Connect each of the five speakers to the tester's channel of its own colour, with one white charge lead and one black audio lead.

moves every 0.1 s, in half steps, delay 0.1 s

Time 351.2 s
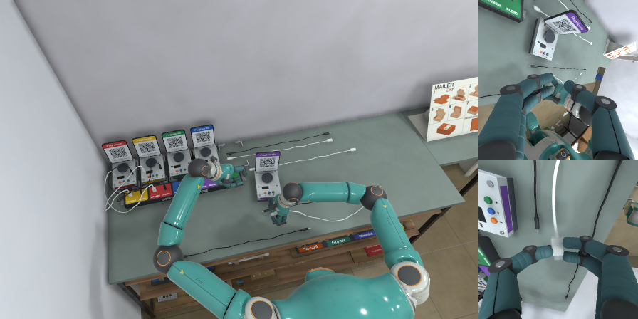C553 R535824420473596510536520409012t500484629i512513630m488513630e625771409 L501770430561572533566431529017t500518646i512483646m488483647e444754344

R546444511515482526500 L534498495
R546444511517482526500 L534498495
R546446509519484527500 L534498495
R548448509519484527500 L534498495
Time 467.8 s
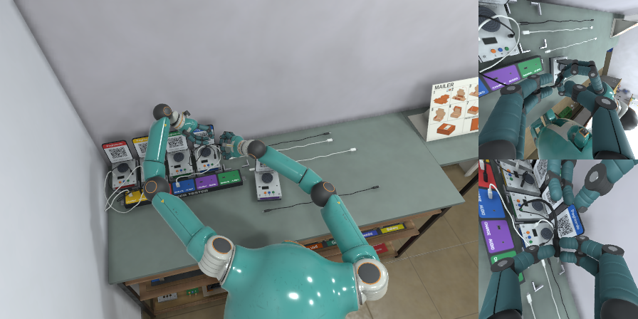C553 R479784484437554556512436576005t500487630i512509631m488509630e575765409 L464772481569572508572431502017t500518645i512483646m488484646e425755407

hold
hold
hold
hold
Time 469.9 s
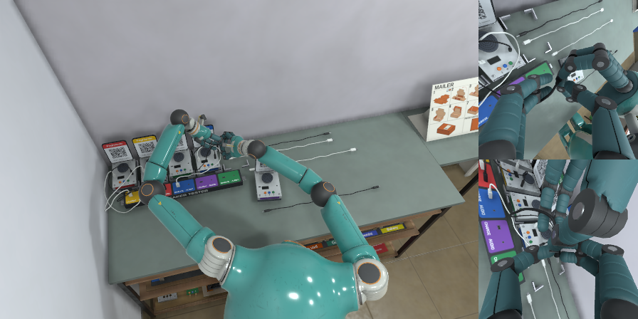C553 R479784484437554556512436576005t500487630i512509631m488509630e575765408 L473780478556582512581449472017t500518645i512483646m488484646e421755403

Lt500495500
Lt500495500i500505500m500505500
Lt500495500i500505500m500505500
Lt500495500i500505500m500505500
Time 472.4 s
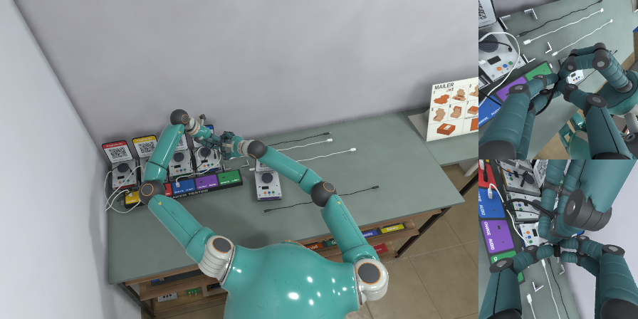C553 R479784484437554556512436576008t500485630i512510631m488510631e575765408 L473779478556582512581449472000t500506645i512492647m488499645e421755403

Ri500510500m500509500
Rt500496499i500507500
hold
hold
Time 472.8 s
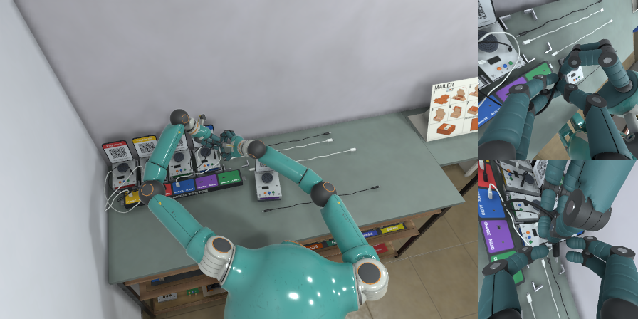C553 R479784484437554556512436576025t500478629i512520631m488520631e575765408 L473779478556582512581449472000t500506645i512492647m488499645e421755403

Rt500501500
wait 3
B499502500
B495506500
B491513500
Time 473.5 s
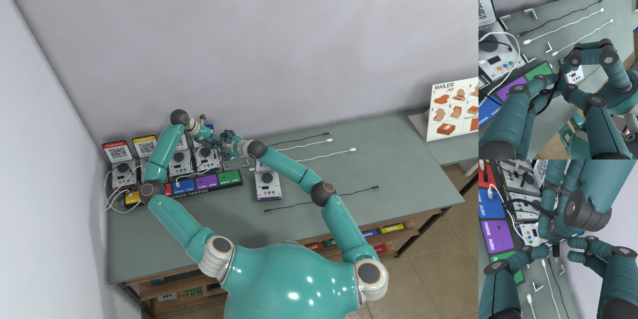C553 R478784484437554556512436576025t500479629i512520631m488520631e575765408 L473779478556582512581449472000t500506645i512492647m488499645e421755403

R497498497 B486520501
L495500498500500500500 B482526501
L496500500 B479530500
B477532500
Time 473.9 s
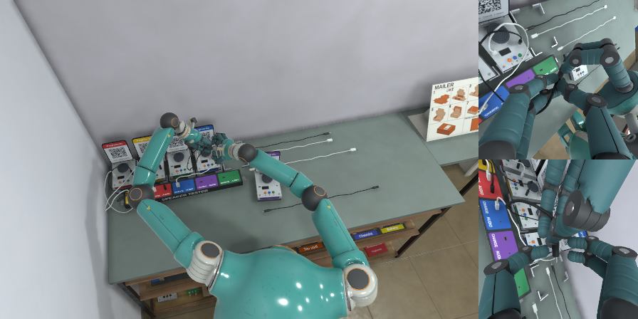C553 R466784478437554556512436576025t500479629i512520631m488520631e562765402 L460779472556582512581449472000t500506645i512492647m488499645e408755397

B477533501
B477532501
B479530501
B481527500
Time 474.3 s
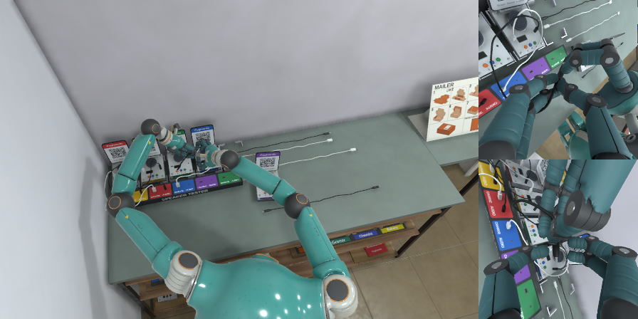C553 R451784471437554556511436576025t500479629i512520631m488520631e550765396 L446779465556582512581449472000t500506645i512492647m488499645e396755391

B485522500
B489516500
B493509501
hold
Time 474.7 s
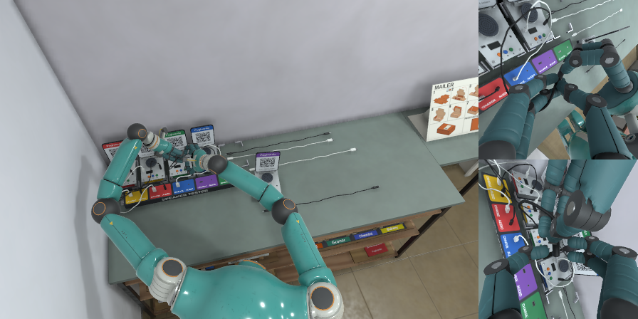C553 R441784466437554556511436576025t500479629i512520631m488520631e539765391 L436779460556582512581449472000t500506645i512492647m488499645e385755385

hold
hold
hold
hold
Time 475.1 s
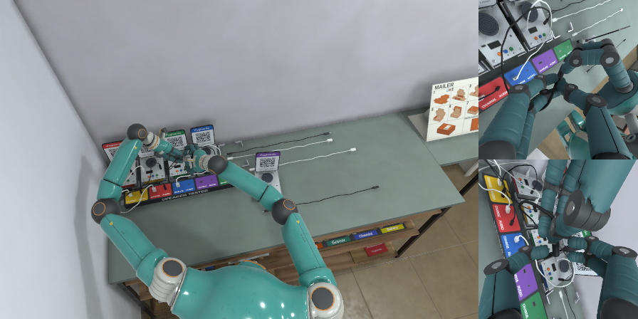C553 R442784466437554556511436576025t500479629i512520631m488520631e538765390 L436779460556582512581449472000t500506645i512492647m488499645e384755384

hold
hold
R528506500 L501516504500502506500
R554512497 L502534506502504512500
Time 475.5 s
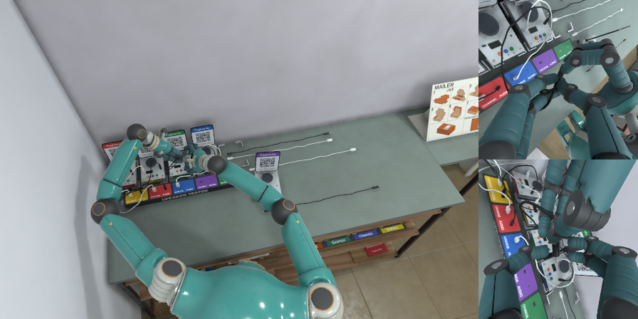C553 R442784465437554555511436576025t500479629i512520631m488520631e538765390 L436780460555582512582450472000t500506645i512492647m488499645e384755384

R582514491 L507538506504508522500
R597510479 L506534504503512531500
R602508470 L506534504502514533500
R600506465 L505536502503516535500
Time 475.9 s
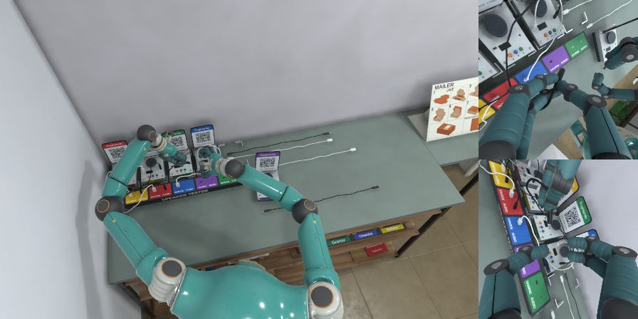C553 R460787462437554556511435575025t500479629i512520631m488520631e557770393 L436788461540591511587466465000t500506645i512492647m488499645e387755387

R597500462e603524485 L505536502503516535500
R595498458 L503534503500514534500
R597498455 L505536502498514535500
R597496455 L505536502498516535500
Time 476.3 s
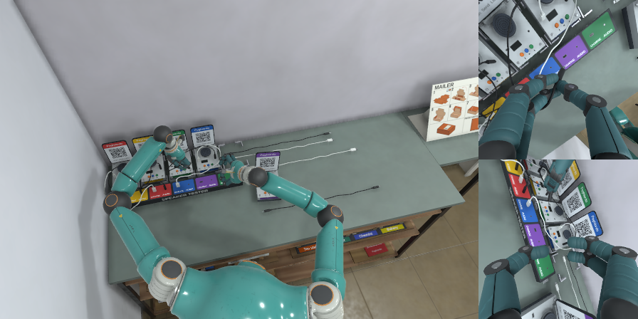C553 R482787453437554556511435575025t500479629i512520631m488520631e580775390 L437797462516598508588489455000t500506645i512492647m488499645e392756392

R594496454498500501500 L504536500497516533500
R593494451 L503538501495516534500
R590494449 L504538500494516534500
R593492451 L504538500494516534500
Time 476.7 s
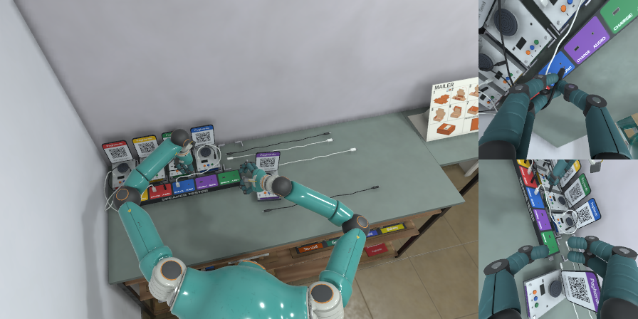C553 R505786441437554556512436576025t500479629i512520631m488520631e607775378 L437806462488599504581512442000t500506645i512492647m488499645e402757399

R592492449 L504536500494516534500
R586492449 L504536500493514533500
R569494457 L503534501494510524500
R549494471 L501530502495506515500
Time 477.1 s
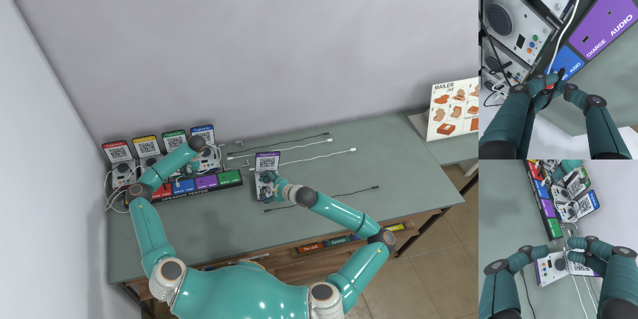C553 R522784431437554556511435575025t500479629i512520631m488520631e620773367 L437813462467594502571526434000t500506645i512492647m488499645e408759403

R524498485 L500518500496504508500
R507500495
hold
L500500500
hold
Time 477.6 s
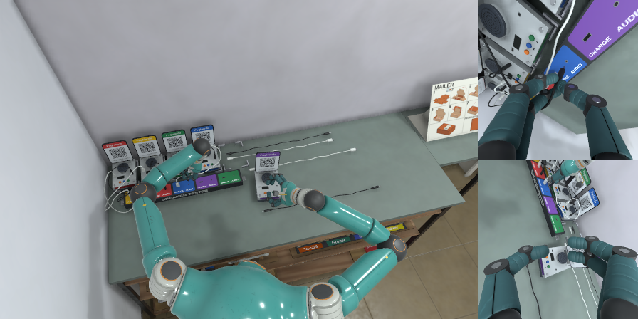C553 R527784428437554556511436576025t500479629i512520631m488520631e626771360 L437816462463593501568528432000t500506645i512492647m488499645e412761404

hold
hold
L501508502499500503500
L501518504498500507500
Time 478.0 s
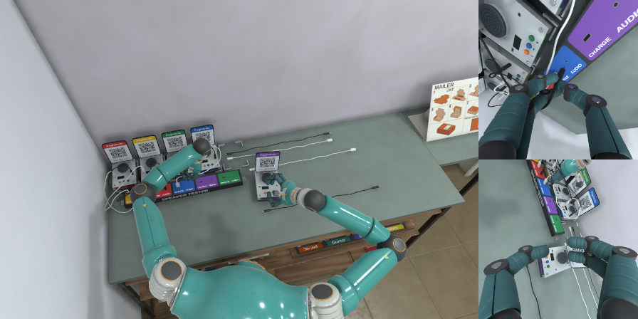C553 R527784428437554556511436576025t500479629i512520631m488520631e626771360 L437816462462593501568528432000t500506645i512492647m488499645e412761404

L501520502
L500518500
L500514500
L500510500
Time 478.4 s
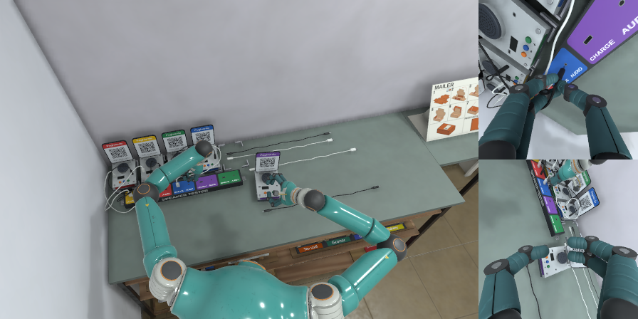C553 R527784428437554556511436576025t500479629i512520631m488520631e626771360 L437821462460592500567529432000t500506645i512492647m488499645e414763405

hold
hold
hold
L499506498498500501500
L497510499
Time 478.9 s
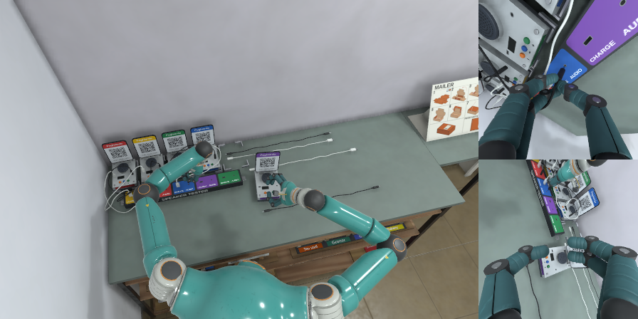C553 R527784428437554556511436576025t500479629i512520631m488520631e626771360 L437821462460592500567529432000t500506645i512492647m488499645e414763405

L497510499498500501500
L497508499
L500512500
L500514500
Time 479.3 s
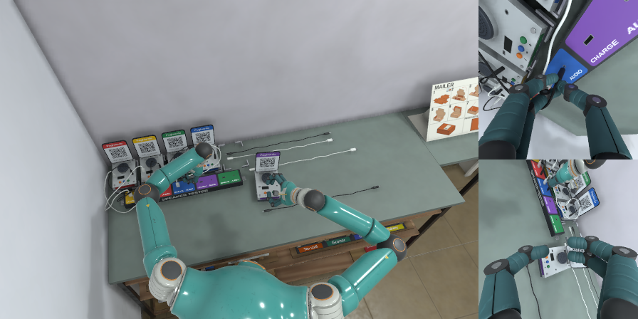C553 R527784428437554556511436576025t500479629i512520631m488520631e626771360 L437824462459591499567529431000t500506645i512492647m488499645e414764405

L500512500t500490495i500510496m500505498
Lt500488494i500512495m500507497
Lt500486493i500513494m500508496
Lt500484491i500515493m500510495
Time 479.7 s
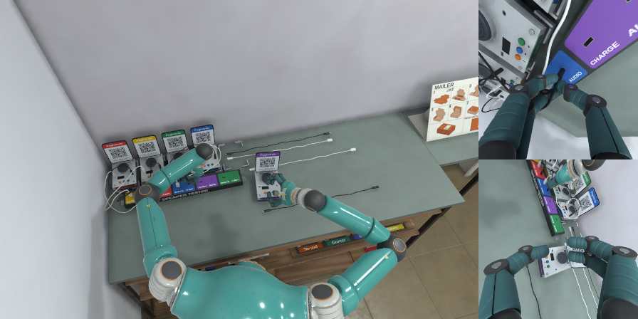C553 R527784428437554556511436576025t500479629i512520631m488520631e626771360 L437825462459591499567529431000t500505645i512492647m488499645e414765405

L499506498t500481490i500517492m500512494
L499508498t500480488i500518491m500512493
L499512498t500481489
L499516498
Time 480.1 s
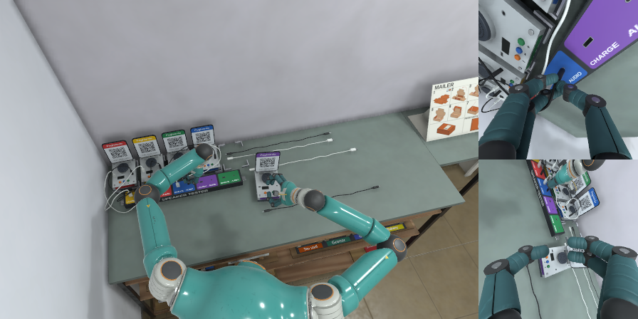C553 R527784428437554556511436576025t500479629i512520631m488520631e626771360 L437825462459591499567529432000t500504644i512492647m488500645e414765405

L499518498
L499518496
L499520496
L497518497
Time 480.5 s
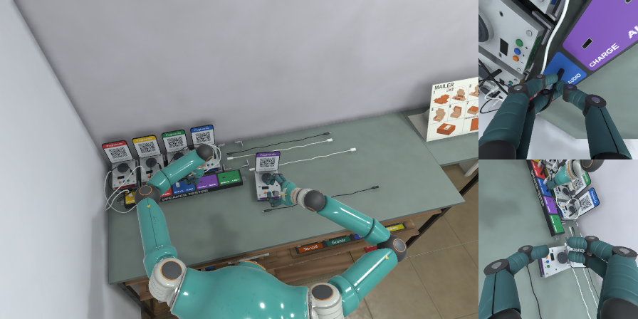C553 R527784428437554556511436576025t500479629i512520631m488520631e626771360 L437826462459591500567529432000t500504644i512491647m488500644e414766405

hold
hold
L497508499
L499504498
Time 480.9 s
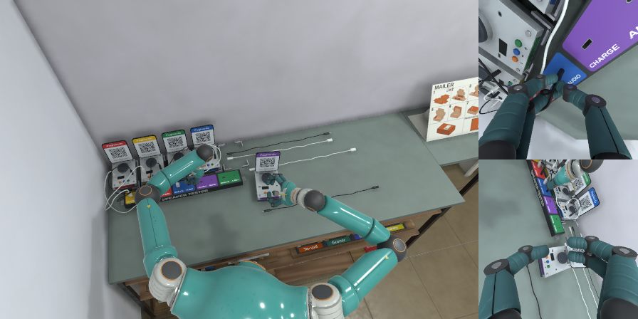C553 R527784428437554556511436576025t500479629i512520631m488520631e626771360 L437827462459591500567529432000t500504644i512492646m488500644e414766405

L500500500
L500496500
L500496500
L500496500t500487493i500514494m500507496
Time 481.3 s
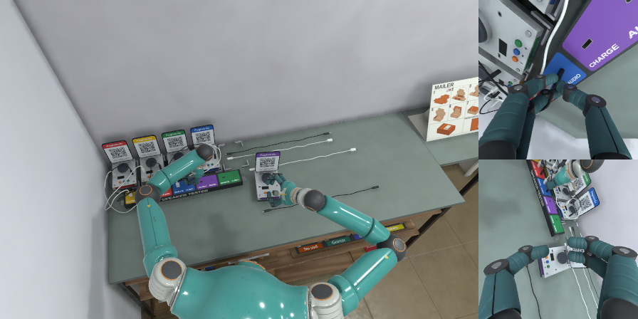C553 R527784428437554556511436576025t500479629i512520631m488520631e626771360 L437827462459591499567529431000t500504644i512492647m488500644e414766405

Lt500492497i500509497m500503499
hold
Lt500492496
Li500510496
hold
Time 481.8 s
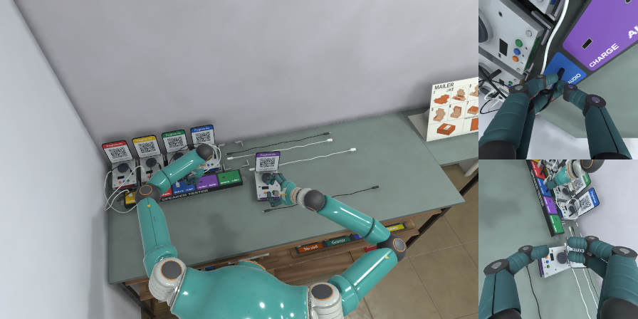C553 R527784428437554556511436576025t500479629i512520631m488520631e626771360 L437826462459591499567529431000t500505645i512492647m488499645e414766405

hold
hold
hold
hold
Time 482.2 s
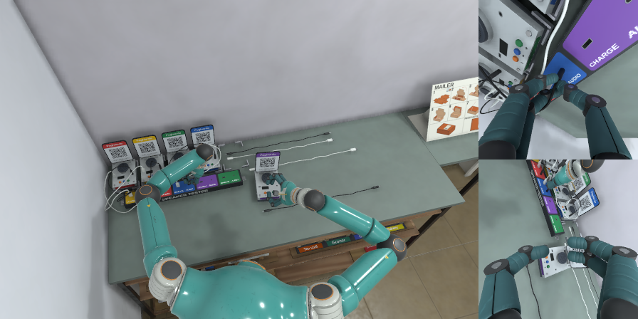C553 R527784428437554556511436576025t500479629i512520631m488520631e626771360 L437826462459591499567529431000t500505645i512492647m488499645e414766405

L500502500
L500506500i500509496
L499506498t500497497i500504497m500499499
Lt500508500i500495499m500489501
Lt500515501i500489500m500482502
L500504500t500516501i500488500m500482501
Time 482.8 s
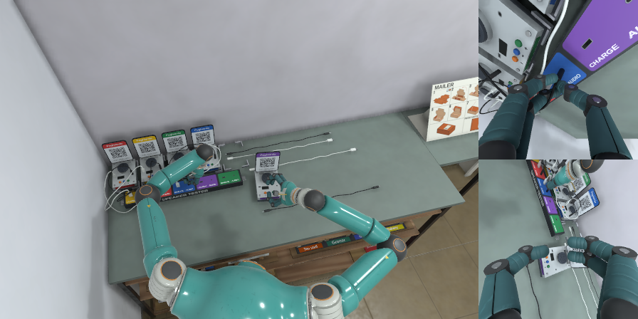C553 R527784428437554556511436576025t500479629i512520631m488520631e626771360 L437827462459591499567529431000t500506644i512491646m488497645e414766405

Li500489501m500485501
Lt500505500i500495500m500489500
Lt500501500i500499500
hold
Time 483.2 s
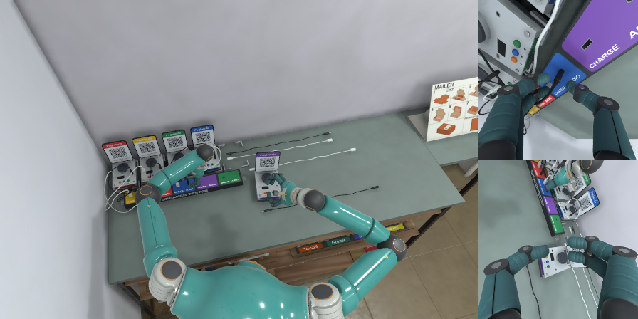C553 R527784428437554556511436576025t500479629i512520631m488520631e626771360 L437827462459591499567529431025t500521645i512479647m488478647e414766405

hold
R501498502 L500490500m500503500
R501494502 L503480501m500505500
R500492500 L507470508m500505500
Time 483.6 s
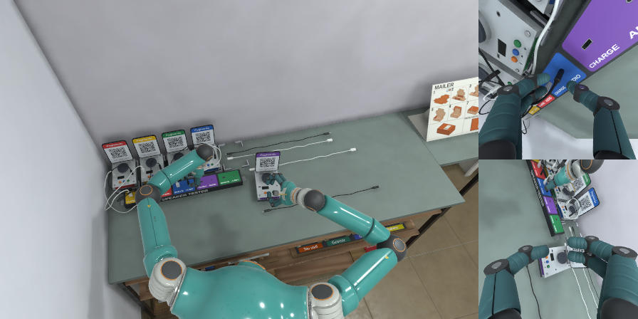C553 R527784428437554556511436576025t500479629i512520631m488520631e626771360 L437826462459591499567529431027t500521645i512479647m488475647e414766405

R500492500 L512466515
R500490500 L521460522
R502490499 L525458527
R502492499 L522448524500498500500
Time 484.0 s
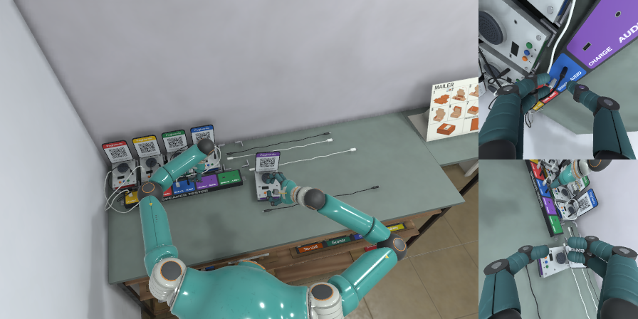C553 R527782428437554556511436576025t500479629i512520631m488520631e626770361 L440819465459591499567529431024t500521645i512480647m488480647e418763407

R500492500 L516438520501498497500
R498490501 L508440510506492487500e500456500
R498490501 L501450502508484476500
R500490500 L495454498508480471500
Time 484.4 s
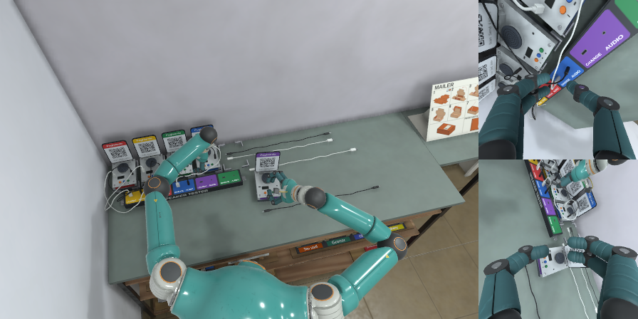C553 R527780428437554556511436576025t500479629i512520631m488520631e626769361 L444807469464593499570527434024t500521645i512480647m488480647e423755408

R500492500 L495458498508482469500
R500490500 L496456500508482469500
R500490500 L496456500506480470500
R500490500 L497458497503480469500
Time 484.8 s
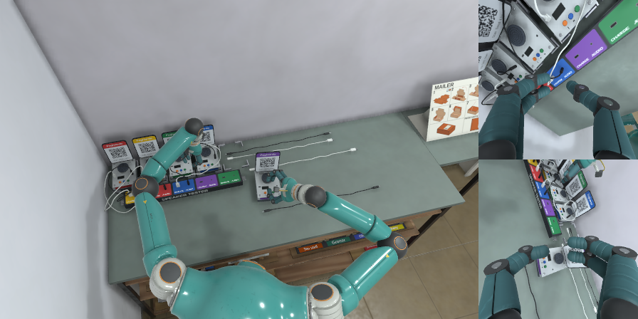C553 R527778428437554556511436576025t500479629i512520631m488520631e626768361 L443797469485599501583513446024t500521645i512480647m488480647e415751405

R500490500 L497458497501480470500
R500490500 L495458498501480470500
R500490500 L497456497501480470500
R500490500 L496458495500480470500
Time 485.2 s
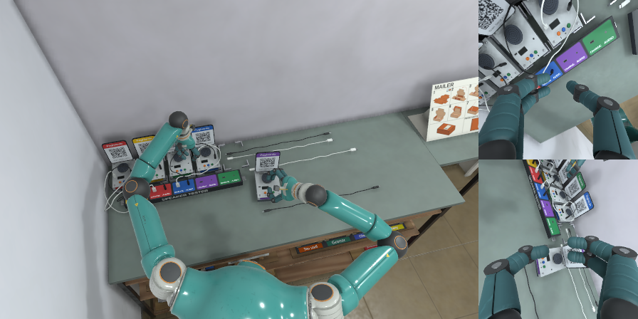C553 R527775428437554556511436576025t500479629i512520631m488520631e626766362 L443786468511599503592491462024t500521645i512480647m488480647e407749401

R500490500 L496458495497480469500
R500492500 L496460495497480469500
R500490500 L496458495497480469500
R500490500 L495458493494482468500
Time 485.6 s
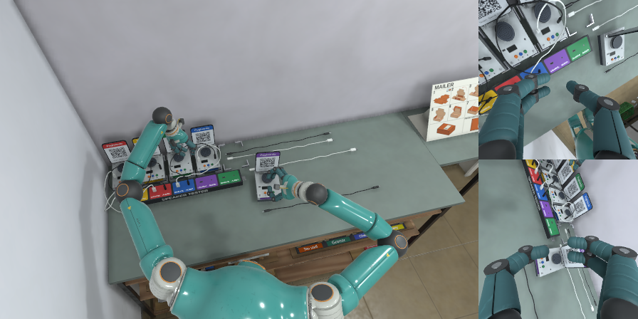C553 R527773428437554556511436576025t500479629i512520631m488520631e625766362 L443777468531595505592472474024t500521645i512480647m488480647e403748399

R500490500 L495458493493482469500
R500492500 L495462493493482469500
R500490500 L497460493493484469500
R500490500 L497460491491484469500
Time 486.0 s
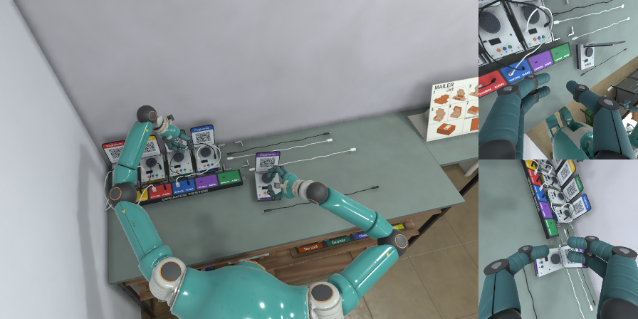C553 R527771428437554556511436576025t500479629i512520631m488520631e625764362 L442767466554584507584446491024t500521645i512480647m488480647e397748395

R500490500 L497460491491484471500
R500494500 L497464491492490479500
R500496500 L498468488495496487500
R501496502 L500480494498498494500
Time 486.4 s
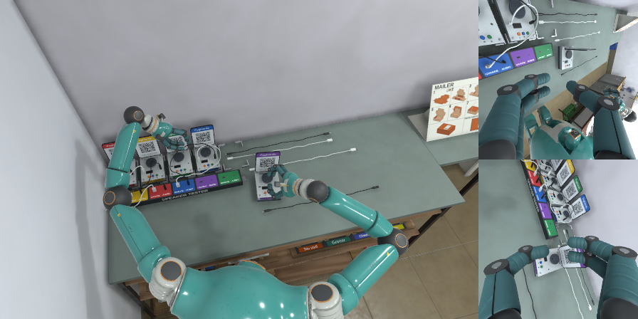C553 R527769428437554556511436576025t500479629i512520631m488520631e625763362 L442759464567574508574433501024t500521645i512480647m488480647e395748393

L499494498
R500500500
hold
hold
B500499501
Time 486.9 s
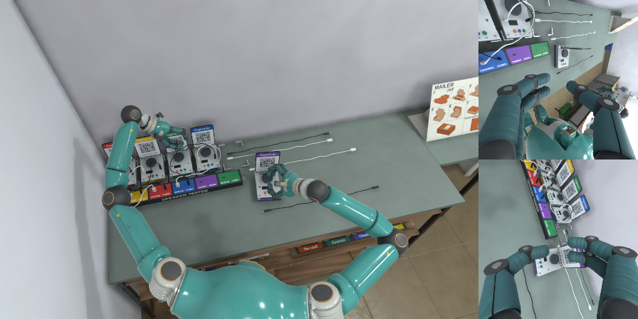C553 R527769428437554556511436576025t500479629i512520631m488520631e625763363 L442756463569572508572431502024t500521645i512480647m488480647e394748392

B500497501
B500496502
B501494503
B501492504
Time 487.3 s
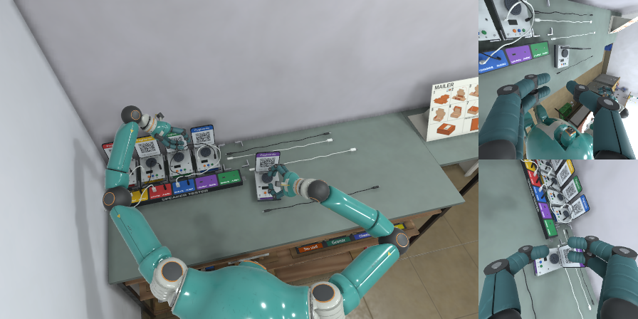C553 R528769428437554555511436576025t500479629i512520631m488520631e626763363 L442756463569572508572431503024t500521645i512480647m488480647e395748392

B500490505
B500489506
B501487507
B501486508
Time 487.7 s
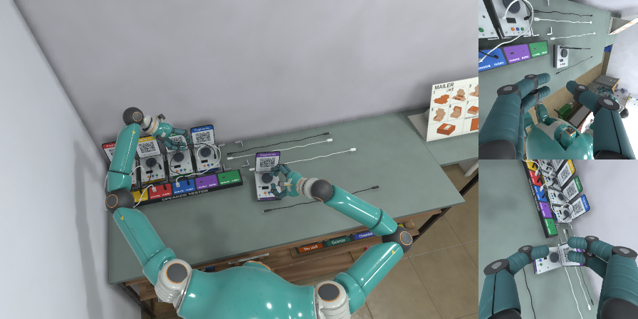C553 R530769428436554554510436576025t500479629i512520631m488520631e629763364 L444756461569572509572431504024t500521645i512480647m488480647e398748390

B501484509
B501482509
B501481510
B501479511
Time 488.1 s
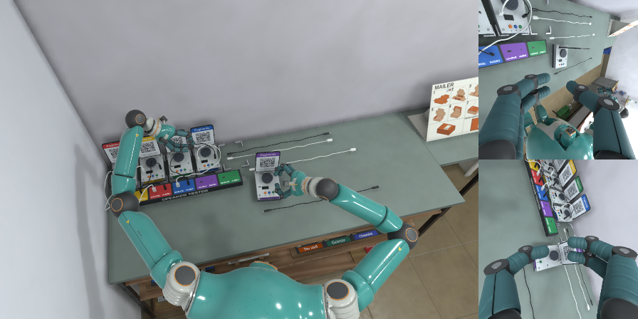C553 R534769428434554552508436576025t500479629i512520631m488520631e634763367 L447756459568572511572431506024t500521645i512480647m488480647e402748387

B501478512
B501476513
B502475513
B502474514
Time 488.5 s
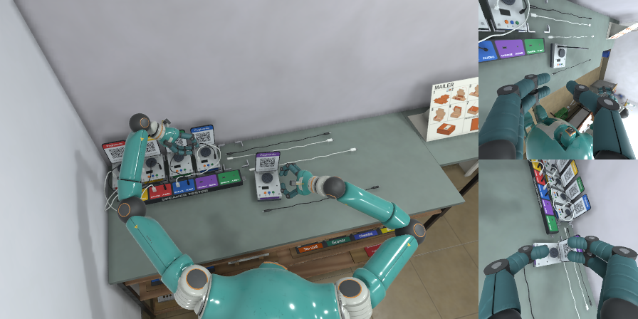C553 R539769428432554550505436576025t500479629i512520631m488520631e642763371 L452756456568572514572431509024t500521645i512480647m488480647e409748382

B502472515
B502471516
B502470516
B501469516
